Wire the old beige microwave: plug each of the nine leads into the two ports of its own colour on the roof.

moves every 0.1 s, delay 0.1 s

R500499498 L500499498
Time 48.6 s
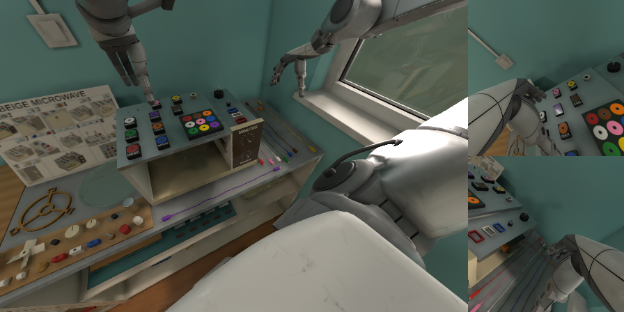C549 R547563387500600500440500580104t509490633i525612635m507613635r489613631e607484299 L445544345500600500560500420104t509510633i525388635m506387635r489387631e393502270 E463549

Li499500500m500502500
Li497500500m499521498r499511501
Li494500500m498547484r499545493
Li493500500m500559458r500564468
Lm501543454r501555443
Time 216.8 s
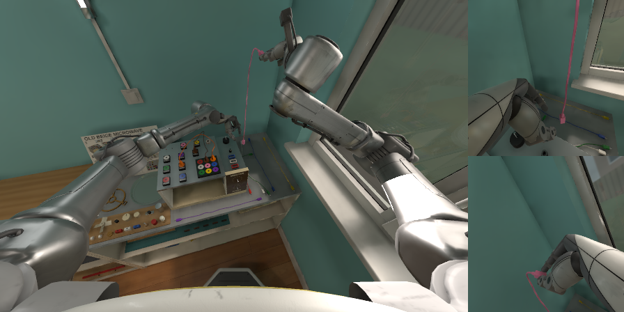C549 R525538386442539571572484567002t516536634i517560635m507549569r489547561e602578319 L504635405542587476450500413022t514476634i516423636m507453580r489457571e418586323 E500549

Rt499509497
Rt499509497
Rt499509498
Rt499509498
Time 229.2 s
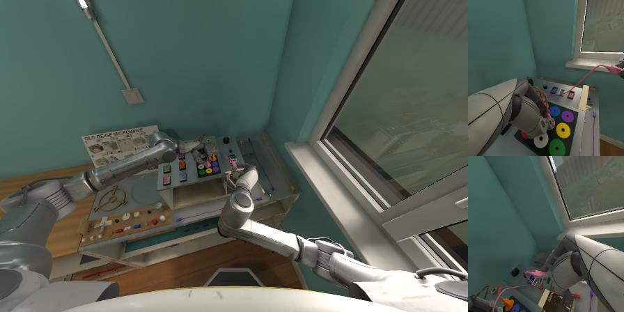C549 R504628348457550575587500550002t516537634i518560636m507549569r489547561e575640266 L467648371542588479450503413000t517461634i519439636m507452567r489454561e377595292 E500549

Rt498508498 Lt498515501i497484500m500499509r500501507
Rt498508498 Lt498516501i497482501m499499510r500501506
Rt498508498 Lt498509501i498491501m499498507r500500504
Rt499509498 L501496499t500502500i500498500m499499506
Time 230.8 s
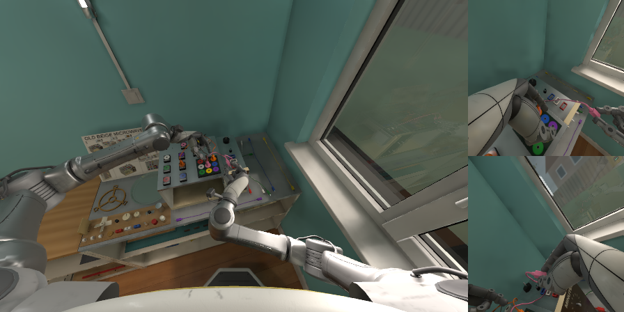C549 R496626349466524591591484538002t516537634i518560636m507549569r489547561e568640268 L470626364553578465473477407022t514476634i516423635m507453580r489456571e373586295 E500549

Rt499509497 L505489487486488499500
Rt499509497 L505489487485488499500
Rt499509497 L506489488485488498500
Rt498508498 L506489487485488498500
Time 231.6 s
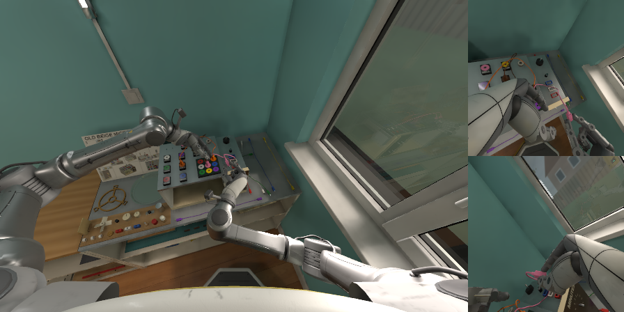C549 R496626349467523591591484537002t516537634i518560636m507549569r489547561e568640268 L476617355571557458502439420022t514476634i516423635m507453580r489456571e373583296 E500549

R501499499501500500500t499509497 L516511501486489499500
Rt499509497 L514512502489491499500
Rt498508498 L511509501493494499500
R501499499t498508498 L506504499496496499500
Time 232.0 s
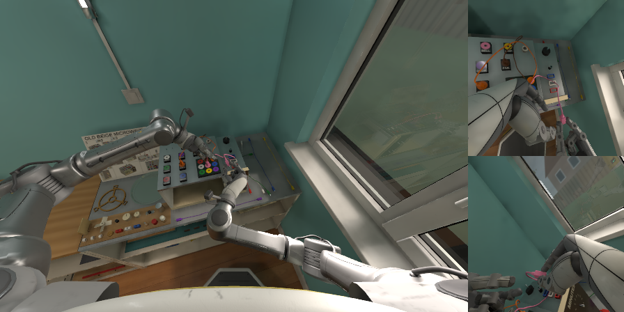C549 R496626349467522592591483537002t516537634i518560636m507549569r489547561e567640268 L481621355577548459511426434022t514476634i516423635m507453580r489456571e378587299 E500549

Rt498508498 L502501499
Rt499509497
Rt499509497
Rt499509497 L502499499
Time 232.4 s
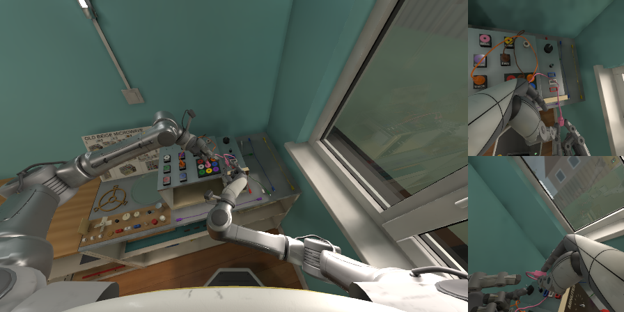C549 R496626349467522592591483537002t516537634i518560636m507549569r489547561e568640269 L482622355579546460512424436022t514476634i516423635m507453580r489456571e378588299 E500549

Rt499508498
Rt498508498
R502500499t498508498
Rt499509498
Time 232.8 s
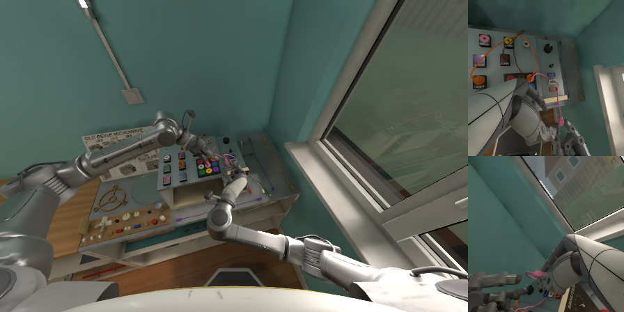C549 R496626349467522592591483537002t516537634i518560636m507549569r489547561e568640268 L482622355579547460512424436022t514476634i516423635m507453580r489456571e378588299 E500549

Rt499509497
Rt499509497
Rt499509497
Rt499508498 Lt501498500i500502500
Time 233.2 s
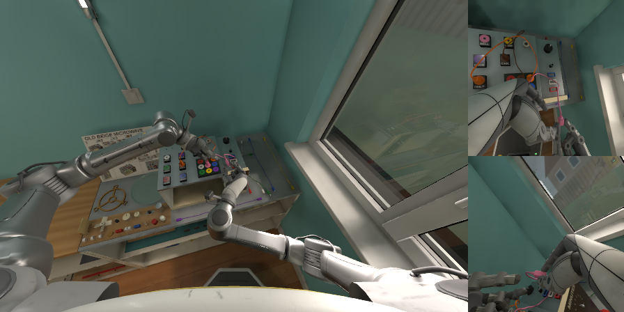C549 R496627349467522592591483537002t516537634i518560636m507549569r489547561e568640268 L482622355579547460512424436022t514476634i516423635m507453580r489456571e378588299 E500549

Rt499508498 L505500498
Rt499508498 L509502498t501491498i501509498m500500499r500500499
Rt499509497 L515504497t500499500i499501500m500501500r499500500
Rt499509497 L519505497t500499500i500501500r499500500
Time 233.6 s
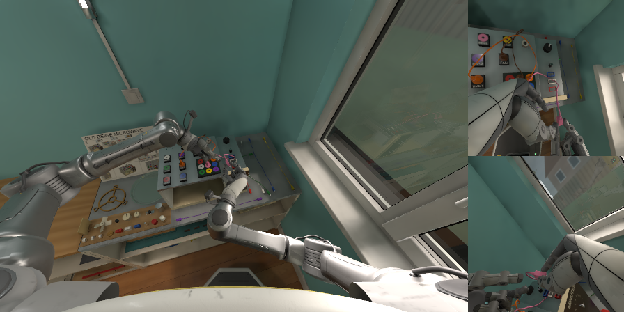C549 R496627349467522592591483537002t516537634i518560636m507549569r489547561e568640268 L484623355579547460512424436014t515471633i517428635m507453580r489456571e380589300 E500549

Rt499509497 L519504497500501500500t500490498i501510498m500500499r500500499
Rt499508498 L516503498t500500501i500501500m500499500r501500500
Rt499508498 L511502498t500496499i500504499
Rt499508498 L507500498t499505501i499494501m500500501r500500501
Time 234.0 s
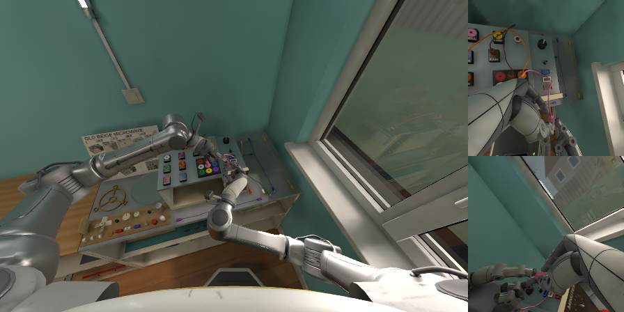C549 R496627349467522592591483537002t516537634i518560636m507549569r489547561e568640268 L491625354578546459511424436009t516468633i517432634m507453579r489456571e384592303 E500549

Rt499509498 Li499497501
Rt499509498
Rt499509497
R501499499t499509497
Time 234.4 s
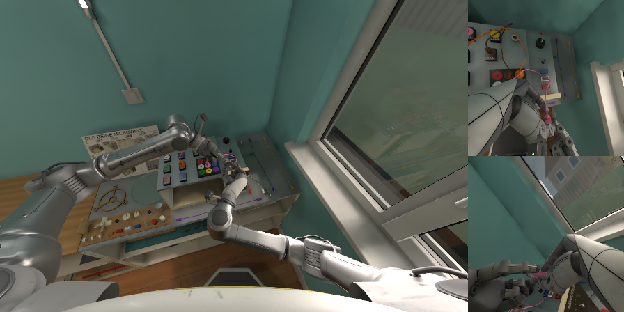C549 R496627349467522592591483537002t516537634i518560636m507549569r489547561e568640268 L492625354578546459511424436014t515471634i516428635m507453580r489456571e385592303 E500549

Rt499509497 Lt500498500i500502500
Rt499508498 Lt501496500i500505500
Rt499508498 Li500505500
Rt499508498 Lt500496500i500505500
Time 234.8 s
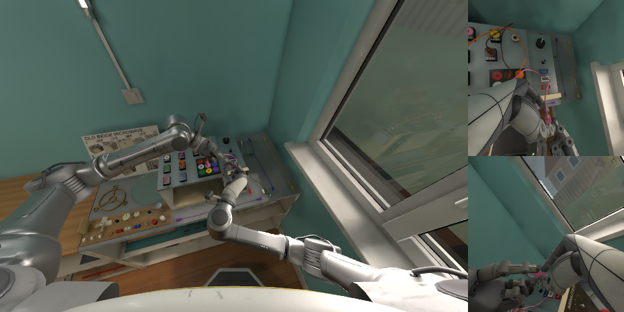C549 R496626349467522592591483537002t516537634i518560636m507549569r489547561e568640268 L492625354579546459511424436010t515468634i516431636m507453580r489456571e385592303 E500549

Rt499509497 Li500506500
Rt499509497 Lt501497500i501505500
Rt499509497 Lt501497501i501505500
Rt499508498 Lt500497501
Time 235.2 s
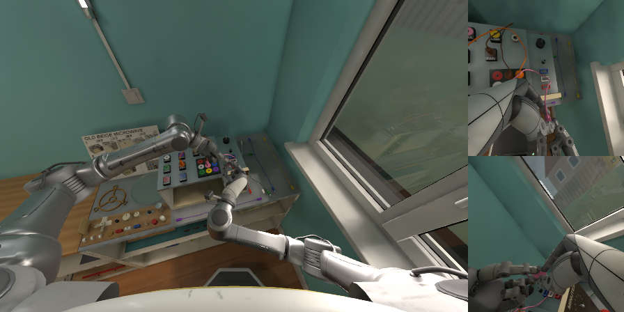C549 R496626349467522592591483537002t516537634i518560636m507549569r489547561e568640268 L492625354579546459511424436004t516465634i517437636m507453580r489456571e385592303 E500549

Rt499508498 Lt501496500i500501500
Rt499508498 Lt501492497i501509497r500500499
Rt499509498 Lt502482493i503520492m500500497r500500497
Rt499509497 Lt502475489i505528487
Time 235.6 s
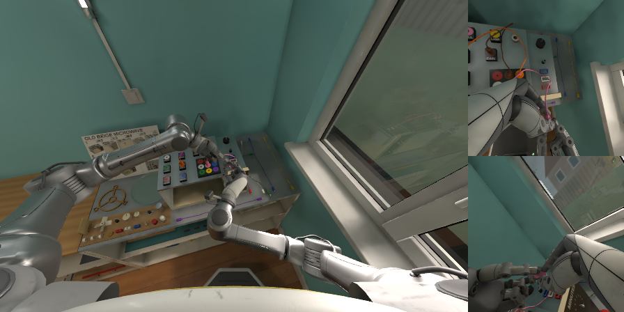C549 R496626349467522592591483537002t516537634i518560636m507549569r489547561e568640268 L492625354578546459511424436001t516463634i517439636m507453580r489456571e385592303 E500549

Rt499509497 Lt503472488i506529486m500500496r500500497
Rt499509497 Lt503472488i506529485m500500497r500500497
Rt499508498 Lt503472488m500500497r500500497
Rt499508498 Lt503472488m500500497r500500497
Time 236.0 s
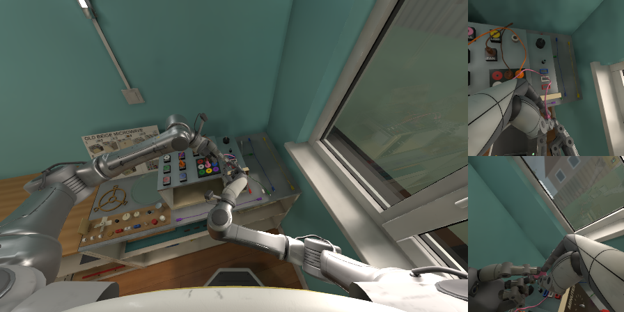C549 R496626349467522592591483537002t516537634i518560636m507549569r489547561e568640268 L492625354578546459511424436000t517462634i517440635m507453576r489456567e385592303 E500549

Rt499509498 Lt503473488i506528486m500500497r500499497
Rt499509497 Lt502474489i505527487m500500497r500499497
Rt499509497 Lt502474489i505526487m500500497r500499497
Rt499509497 Lt502475489m500500497r500499497
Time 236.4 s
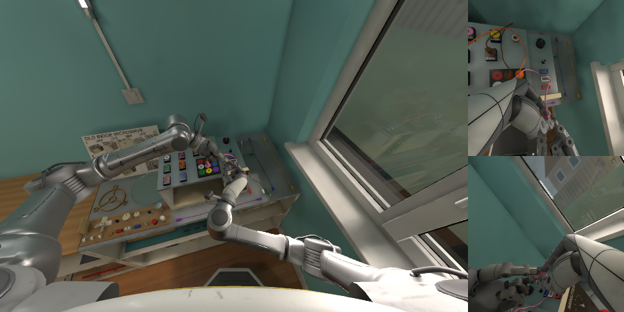C549 R496626349467522592591483537002t516537634i518560636m507549569r489547561e568640268 L492625354578546459511424436000t517462634i518440635m507453572r489455563e385592303 E500549

Rt499509498 Lt502475490m500500497
Rt499506499i501495499 Lt502476490i504526488m500499497r500499499
Rt500501500i500499500 Lt502475489i505526487r500499499
Rt500500499i500501500 Lt502475489
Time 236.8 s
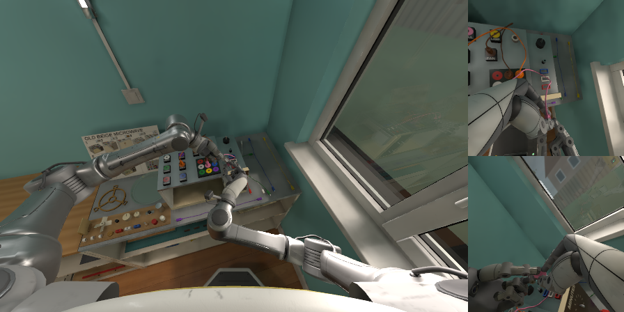C549 R496626349467522592591483537002t516537635i518561636m507549569r489547561e568640268 L492625354578546459512424436000t517462634i518440635m507452568r489454561e385592303 E500549

Rt500499499 Lt502475490
Ri500501500 Lt502473489i505528486
Rt500499500i500501500 Lt503472488i506528486
Rt499496500i499504499 Lt503472488
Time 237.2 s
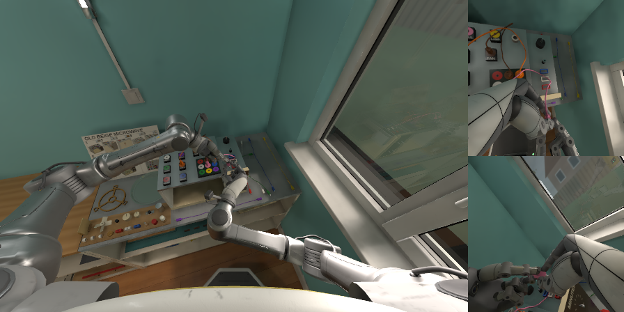C549 R496626349467522592591483537004t516535634i518562636m507549569r489547561e568640268 L492625354579546459511424436000t517462634i518440635m507452568r489454560e385592303 E500549

Rt499495500i499508499m500498503r500498504 Lt502472488
Ri499507500m500500505r500498506 Lt503472488
Rt500499500m500499507r500498507 Lt503472488
Rt500501500r500499505 Lt503472488
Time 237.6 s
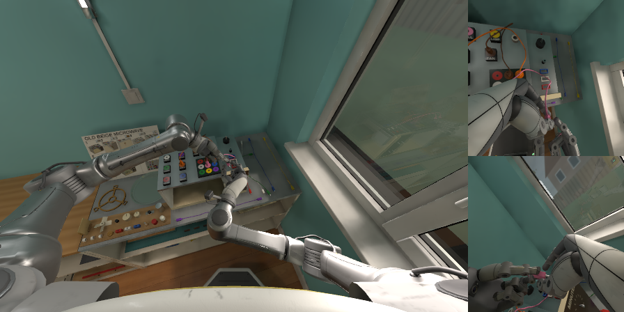C549 R496627349467522592591483537012t515530634i517569635m507548572r489545566e568640268 L492625354579546459511424436000t517462634i517440635m507452568r489454560e385592303 E500549

R501499498r500499504 Lt503472488
R502498496m500500502 Lt502472488
R504497492m500500502 L500499498501500501500t502472488
R506497488499500500500m500500502 L498498498503501501500t502472488
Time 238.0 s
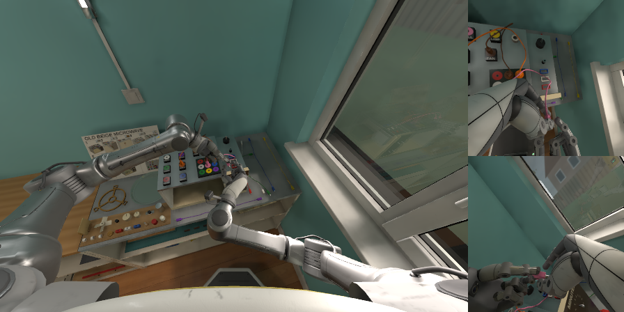C549 R496626348467522592591483537011t515531634i517570636m507547577r489543571e568640267 L492625354578547459512424436000t517462634i517440635m507452568r489454560e385592303 E500549

R508497487496499500500m499500502 L493497496506502502500t502472488
R510498490493498500500m499500502e510500496 L489495494509504503500t502472488
R512500495489496501500m500500502e512500497 L487492494512506504500t502472488
R513503500485495501500e511500497 L488490495515507505500t502472488
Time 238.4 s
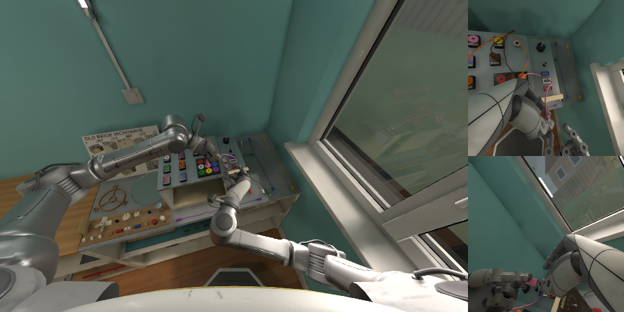C549 R499626344464529589590486541011t515531634i517570636m506547579r489543571e572641265 L488624353575553461511432428000t517462634i517440635m507452568r489454560e381590300 E500549

R514504503484495501500m500500501e509499498 L491488496516508505500t502472488
R513503503486496501500e508498500 L494487496516508505500t502472488
R510502501489497501500 L496487496516508505500t502472488
R506500500493498500500 L496487496517508505500t502472488
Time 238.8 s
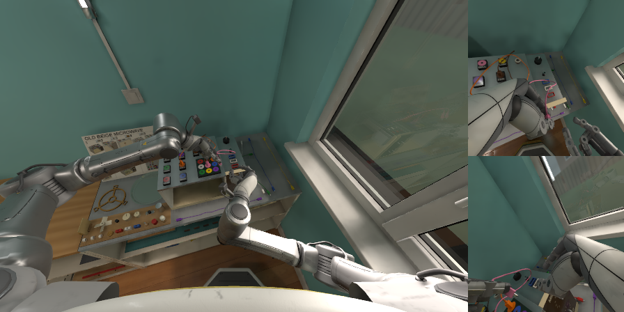C549 R504628345458546578587497549011t515531634i517570636m507547580r489543571e576641264 L484620352566567467507451413000t517462634i517440635m507452568r489454560e376587298 E500549

R503499499497499500500 L495487496517508505500t502472488
R501499499 L495488496516507505500t502472488
L496488496516507505500t502472489
L496488496516508505500t502472489
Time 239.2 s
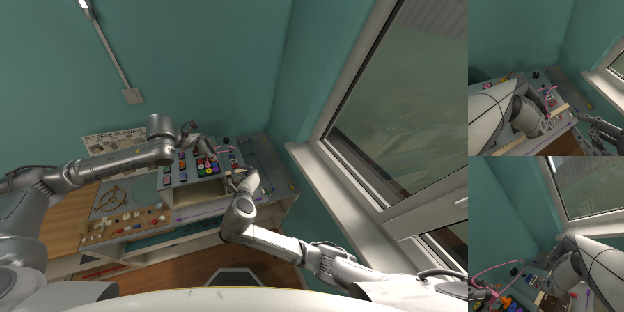C549 R505629345457550575587500550011t515531634i517570636m507547580r489543571e576641264 L481615352557579478499474403000t517462634i517440635m507452568r489454560e374585296 E500549

L496488495516508505500t502473488
L497489496514507505500t502473489i505527487
L498492496511505504500t502474489i505526487
L499495498507503502500t502474489
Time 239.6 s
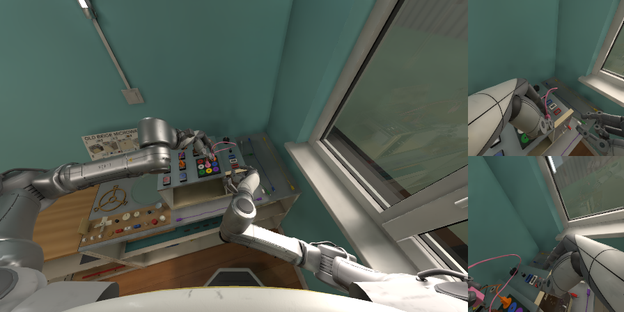C549 R505629345457550575587500550011t515531634i517570636m507547580r489543571e576641264 L479611351549586491490495401000t517462634i518440635m507452568r489454560e371584293 E500549

L500497498t502475489
Lt502475489
Lt502474490
Lt502473489i505528486
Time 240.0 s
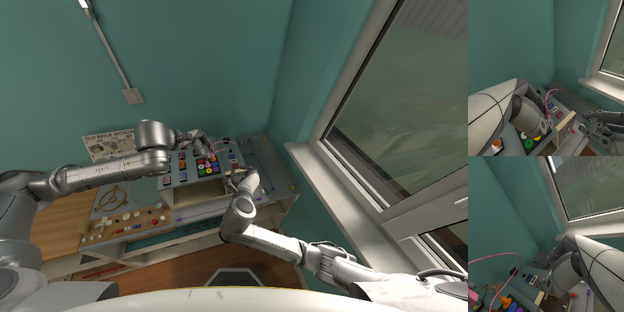C549 R505629345457550575587500550011t515531634i517570636m507547580r489543571e576641264 L478610351548587494488499401000t517462633i518440635m507452568r489454560e371584293 E500549

R503501499 L500500500t502472488i505529485
R507506500498501499500 L497501505t502472488i505528485
R514514502496502499500 L491503511t502472488i505528486
R523524504495503498500e516499493 L484505519501499501500t502473488e494492497
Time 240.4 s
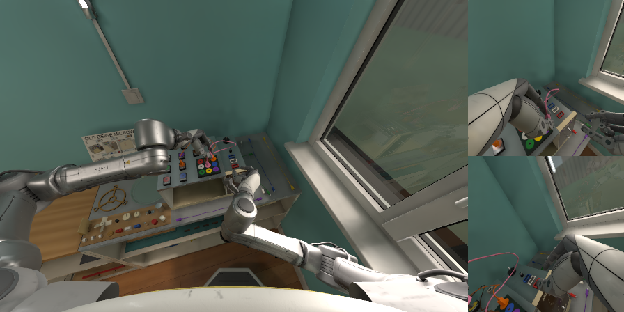C549 R507632346458552574587500549011t515531634i517570636m507547580r489543571e577641263 L476611353549587493488499401000t517462634i518441635m507452568r489454560e370584292 E500549

R530532505493504497500e521498492 L479508526501498501500t502472488e493491496
R534537506492504497500e521498491 L476509530501497500500t502472488
R536539506491505497500e520498490 L474509531t502473489
R536539506491505496500e518497492 L473509531501498501500t502473489
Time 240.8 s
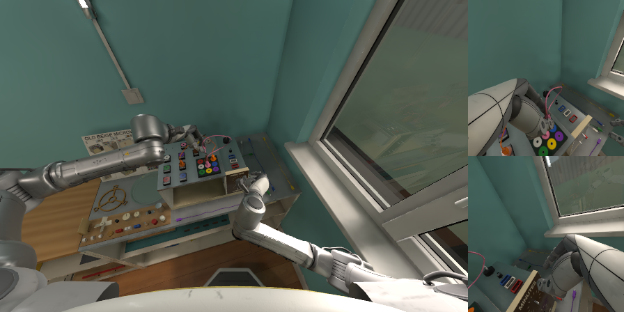C549 R521648348465562570590502543011t515531634i517570636m507547580r489543571e586640258 L466615366548587495491500400000t517462634i518440635m507452568r489454560e367580290 E500549

R535538506492505496500e516496494 L474509531501498502500t502473489
R535538506492505496500e514496495 L474510531501497501500t502473489i505527486
R535538506491505496500e512496497 L474509531501497501500t502473489
R536539507491505496500e511497499 L474509531t502473489
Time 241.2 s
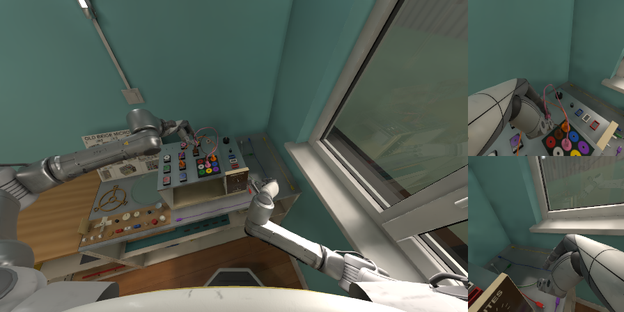C549 R536665351473572564593502537011t515531634i517570636m507547580r489543571e593638256 L454620380547588497494500400000t517462634i518440635m507452568r489454560e366578291 E500549

R535539507492504497500e509497500 L474509531501498501500t503471488i505529486
R533539509492504497500e507497503 L474509531501497501500t503471488i506529486
R531540511492504497500e503497507 L474509531t503471488
R530541513493504497500e500497510 L474510531501498501500t503472489i505529486
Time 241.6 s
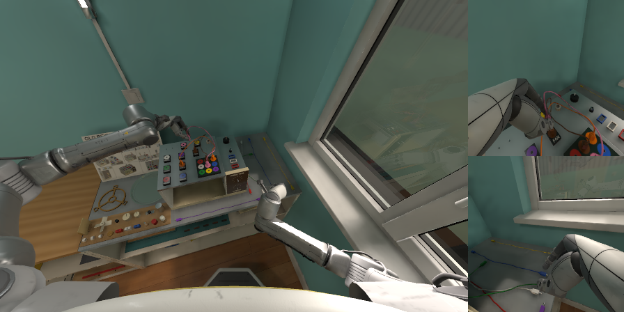C549 R550683355480580556595501531011t515531634i517570636m507547580r489543571e596637256 L442624394547588499496501400000t517462634i517440635m507452568r489454560e368576294 E500549

R529540515494503497500e498497513 L474509531501497501500t503474490i505527488
R527539515495503498500e496498515 L475508530t503475491i505525489
R524535513495503498500 L478507526502498501500t502477492i504524490
R518525509496502498500 L485505518t502480493i504521491
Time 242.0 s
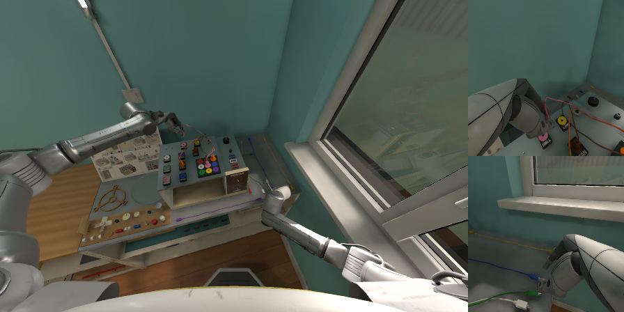C549 R562700361486585550596500527011t515531634i517570636m507547580r489543571e595636261 L432628407546589501499502400000t516462634i517440636m507452568r489454560e372575299 E500549

R511515505498501499500 L490502510501499501500t502483494i503518493
R505506501499501500500 L496500504500499501500t501486496i502515495
Lt501488497i502512496
R501499499 Lt501490497i502511496
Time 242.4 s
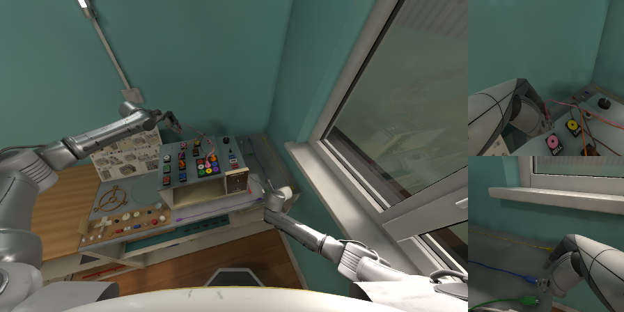C549 R565704363487587548597500525011t515531634i517570636m507547580r489543571e594636263 L429629410545589502500502400001t516463635i517440636m507452568r489454560e373575301 E500549

L501498498t501491498i502510497
Lt501492498i501508498m500500501r500500501
Lt501493498i501507498m500500503r500501503
R500499499 Lt501494499i501507498m500501504r500501504
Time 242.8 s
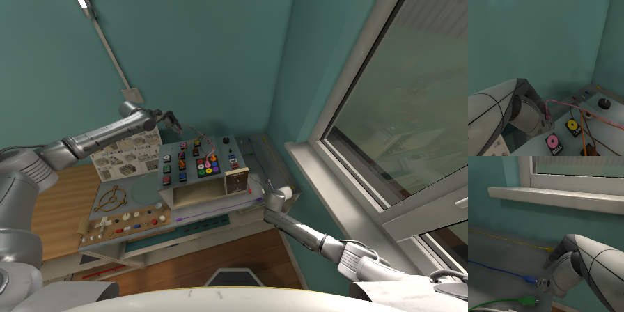C549 R565704363487587548597500525011t515531634i517570636m507547580r489543571e594636263 L429629410545589502500502400002t516463635i517440637m507452569r489454561e373575301 E500549

R499499499 Li501506498m500501504r500501504
Lt501495499m500501504r500501503
Lm500500504r500501503
Li501505499r500501503
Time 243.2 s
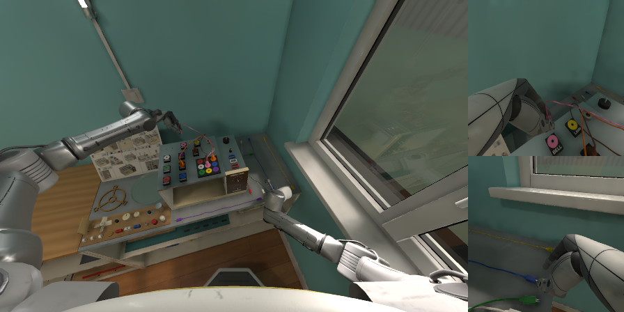C549 R565704363487587548597500525011t515531634i517570636m507547580r489543571e593636263 L429629410545589502500502400001t516464635i517440636m507453574r489456566e373575301 E500549

Lm500500503
Lt501486496i502514495
Lt503476492i504525490m500500499r500500499
Lt504466485i506534482m500500497r500500497
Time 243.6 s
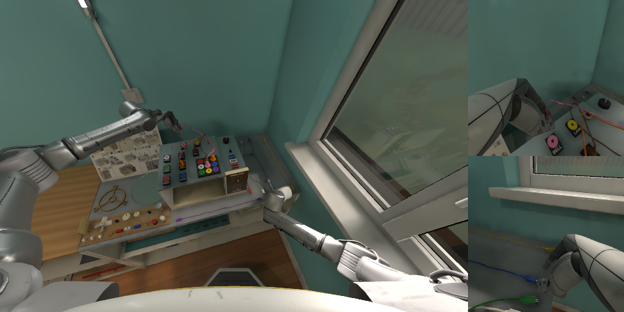C549 R565704363487587548597500525011t515531634i517570636m507547580r489543571e593636263 L429629410545589502500502400000t516463635i517441636m507453576r489456568e373575301 E500549

Lt504466485i507533483
Lt504466485m500500497r500499497
Lt504466485i506533483m500500497r500499497
Lt504466485m500500497
